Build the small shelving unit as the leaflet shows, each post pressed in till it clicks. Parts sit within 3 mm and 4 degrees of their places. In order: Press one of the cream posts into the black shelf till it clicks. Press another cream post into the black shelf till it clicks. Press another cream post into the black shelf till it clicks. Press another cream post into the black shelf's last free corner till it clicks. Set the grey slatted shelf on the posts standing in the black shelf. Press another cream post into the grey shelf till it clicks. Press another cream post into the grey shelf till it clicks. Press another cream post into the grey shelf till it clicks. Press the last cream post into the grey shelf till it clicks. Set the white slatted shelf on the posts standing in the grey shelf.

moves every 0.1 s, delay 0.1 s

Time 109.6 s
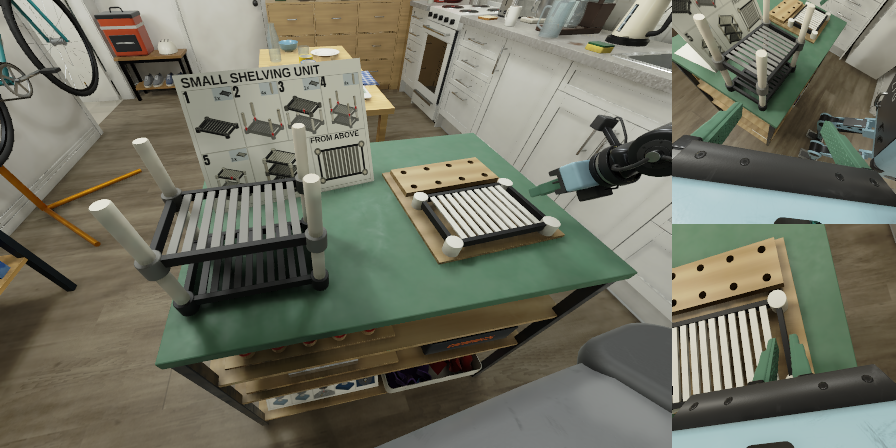C546 R615594366487582555597500523017e644541263 L417543276562565543556501417110e365567206 E483546

R499507504
R498515508
R497518507
R499517503
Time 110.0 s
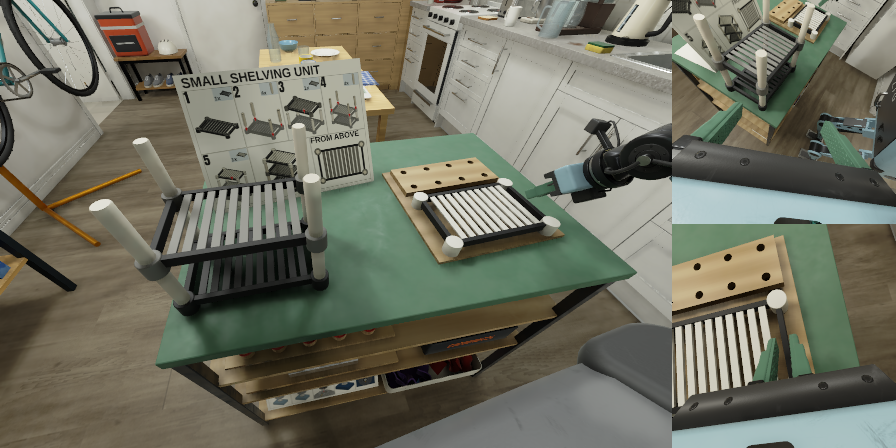C546 R614597368487582555597500523017e644542265 L417543276562565543556501417110e365567206 E483546

R500516500
R500515500
R500509500
hold
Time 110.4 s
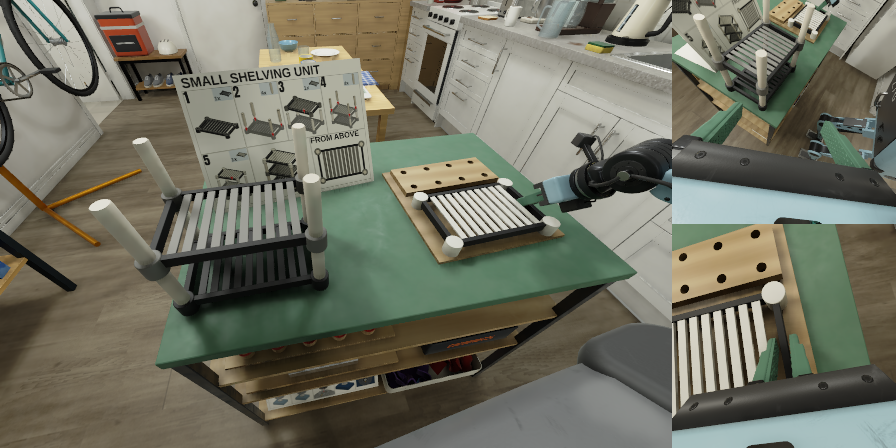C546 R614604369487582555597500523017e643543266 L417543276562565543556501417110e365567206 E483546

hold
R500500500500500500483
hold
hold
hold
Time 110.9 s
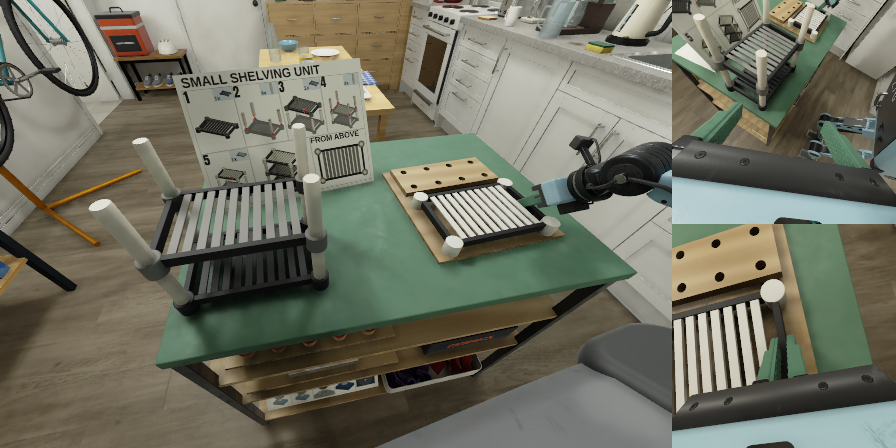C546 R614605369487582555597500523010e643543266 L417543276562565543556501417110e365567206 E483546

hold
hold
R499489500
R497476499
R488465497
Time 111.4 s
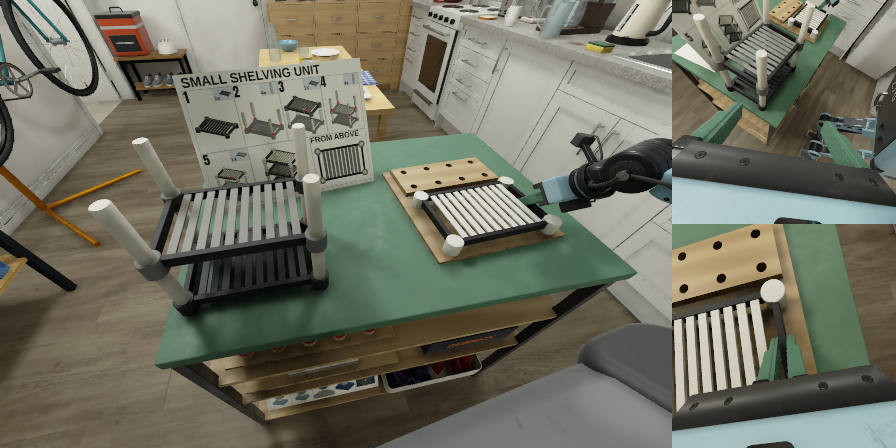C546 R614602369488582555597499523009e643543266 L417543276562565543556501417110e365567206 E483546

R478460494
R471460492
R467463491
R464465491500500501500
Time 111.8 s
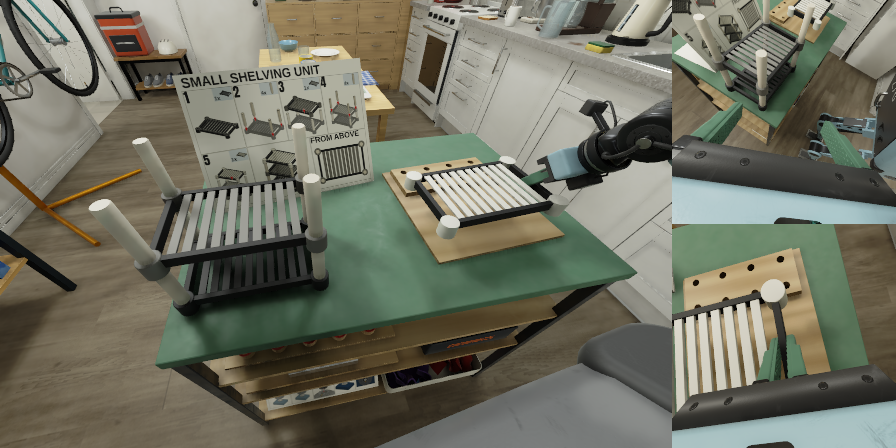C546 R604585366488582555597499523009e643542265 L417543276562565543556501417110e365567206 E483546

R463465491
R463465491
R464465490
R464465490500501501500e490496522
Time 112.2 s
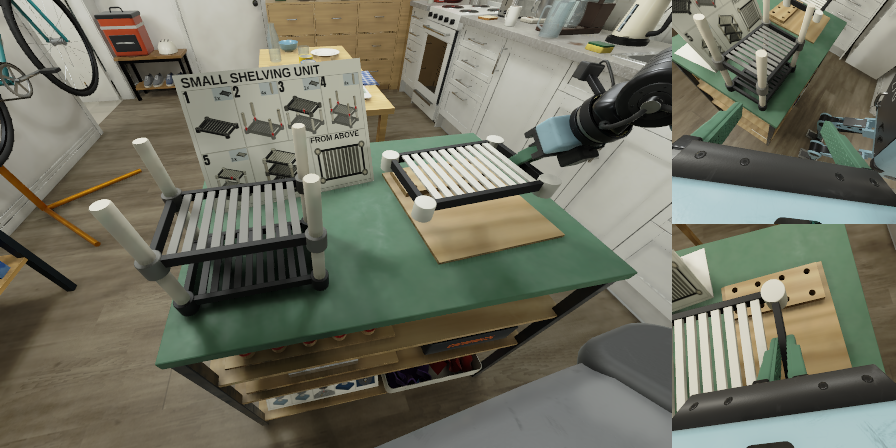C546 R588570362488582556597499523009e641541271 L417543276562565543556501417110e365567206 E483546

R464465491e487493524
R463466491e484492526 Le500499499
R463467491e482492528
R463466490e478490527
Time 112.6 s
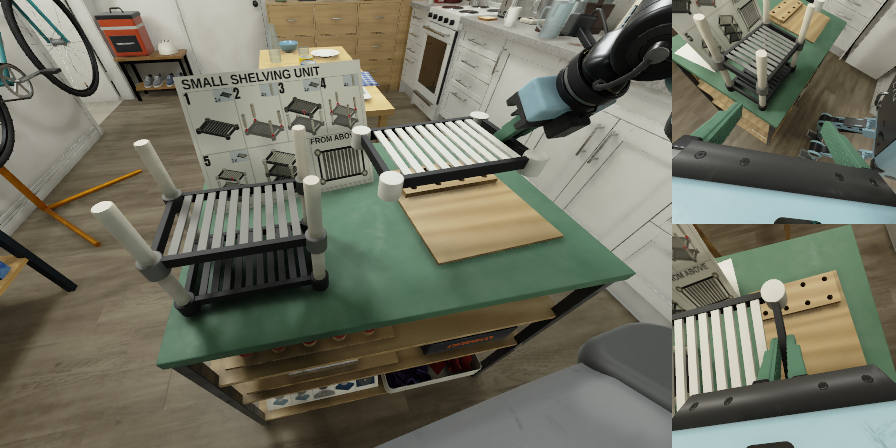C546 R572556358488582556598499522009e635539282 L417544276562565543556501417110e365567206 E483546

R462467490e476487527
R460471489e474485527
R458475489
R455478489
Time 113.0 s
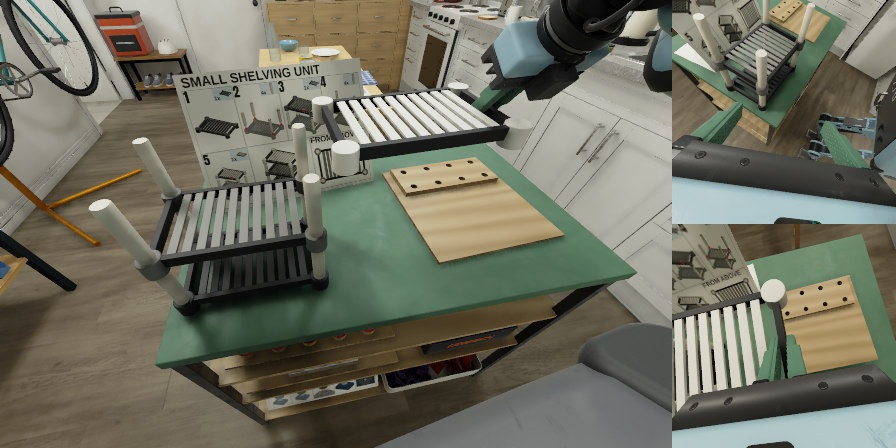C546 R554541354488582556598499522009e624534294 L417543276562565543556501417110e365567206 E483546

R454484488499500501500
R452489487
R451494487500500502500e466485518
R451499487e467480513
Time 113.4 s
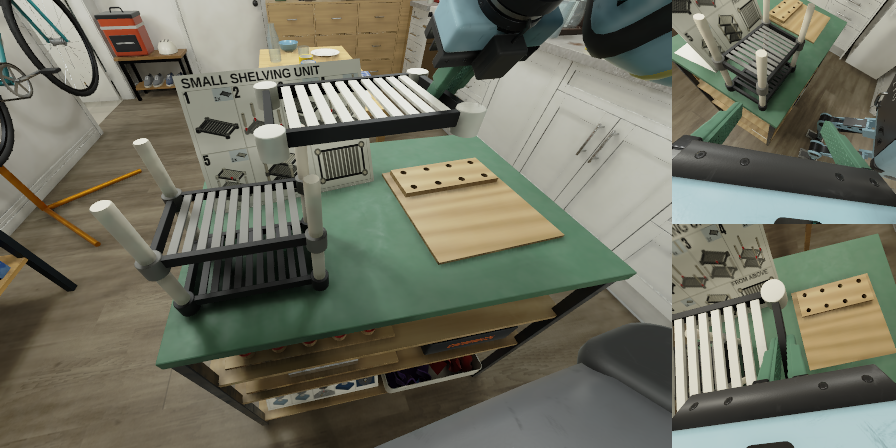C546 R534535349488583555598500521009e609527306 L417543276562565543556501417110e365567206 E483546

R452502487e465482512
R451504487e462486512
R451506487e461482508
R453506487500500501500e462484506
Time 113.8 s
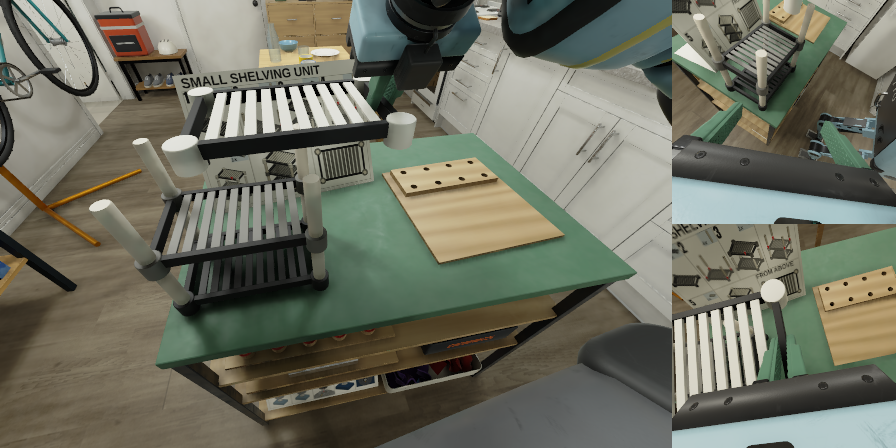C546 R512537343488583555598500521009e593520311 L417543276562565543556501417110e365567206 E483546

R457505488e462491506
R466504490e470495504
R476503493
R488501497
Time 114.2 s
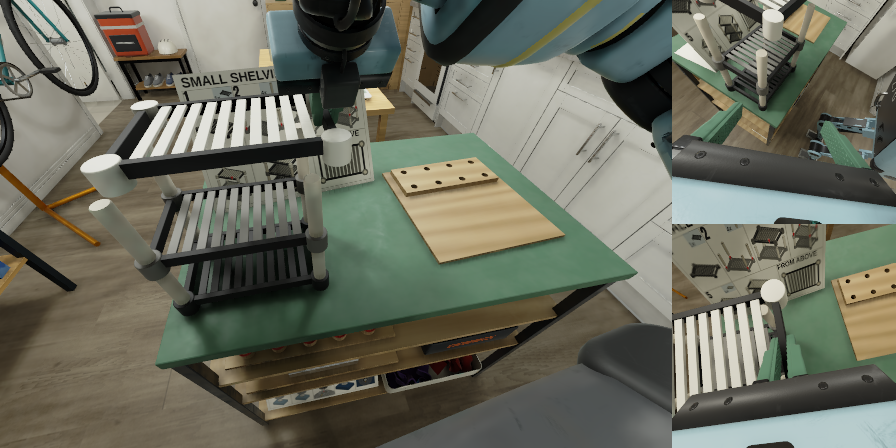C546 R495539339489582556598500521009e577514314 L417543276562565543556501417110e365567206 E483546

R497500499
hold
hold
R493503499500501502500
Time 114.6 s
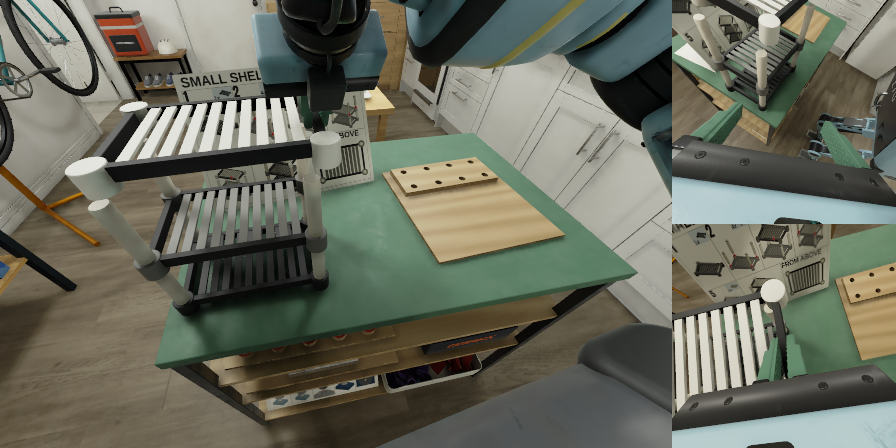C546 R493539338488582556598500521009e574514314 L417543276562565543556501417110e365567206 E483546

R487507498
R488509498
R493508499
R497508499499500502500
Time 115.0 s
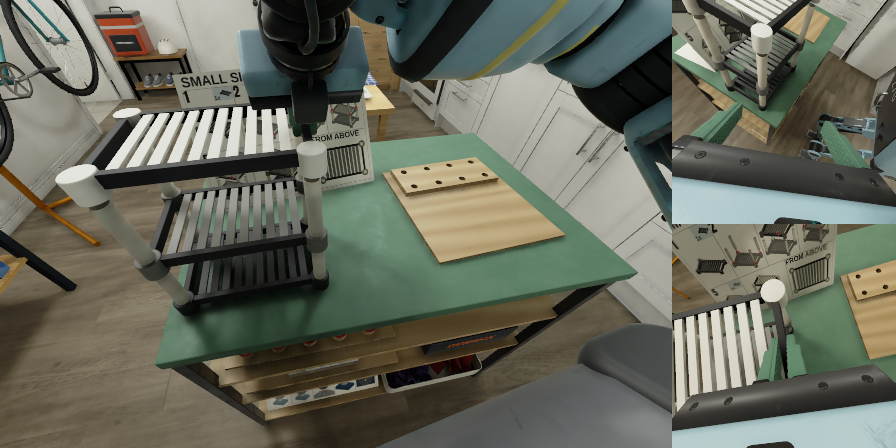C546 R489542338488582556598501520009e571515315 L417543276562565543556501417110e365567206 E483546

R499508499
R500508500500500501500
R500508500
R500508500
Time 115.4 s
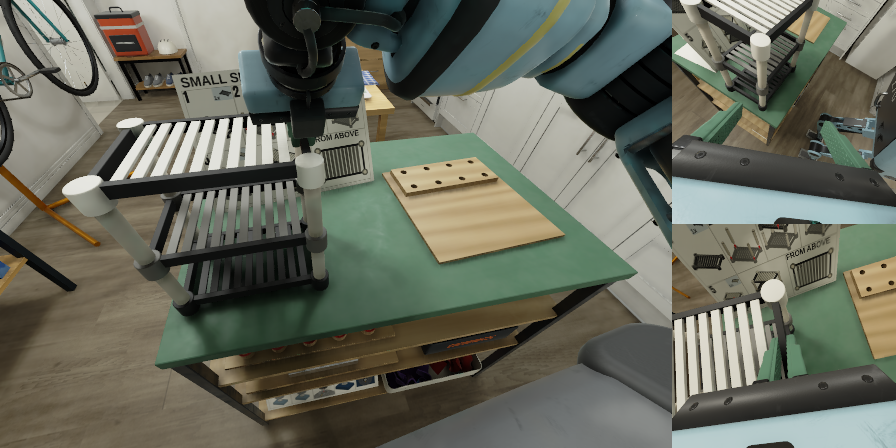C546 R489546337487582555598501520009e570517315 L417543276562565543556501417110e365567206 E483546

R500507500500500500500
R500504500
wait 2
R500501499
R500501499500500500510
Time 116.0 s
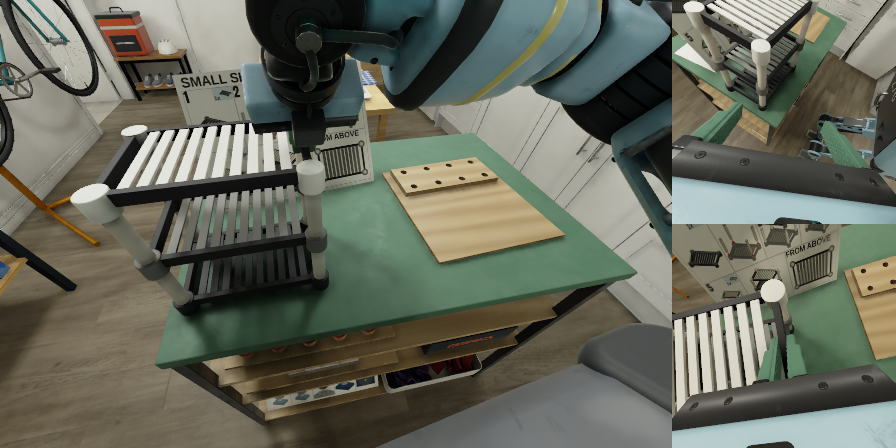C546 R489548338488582556598501520009e570518316 L417543276562565543556501417110e365567206 E483546

R500500499500500500508
hold
R500500500
R500499500
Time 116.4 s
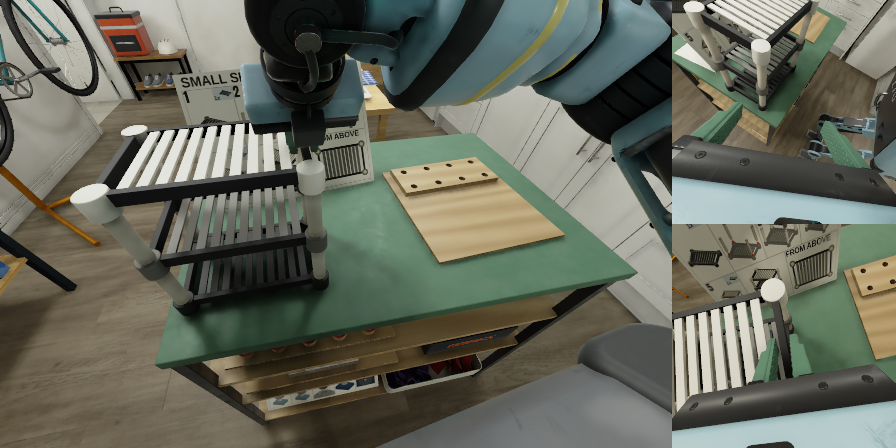C546 R489548337488582556598501520017e570518316 L417543276562565543556501417110e365567206 E483546

R500490500
R501481499
R506476496
R514476492e510485494
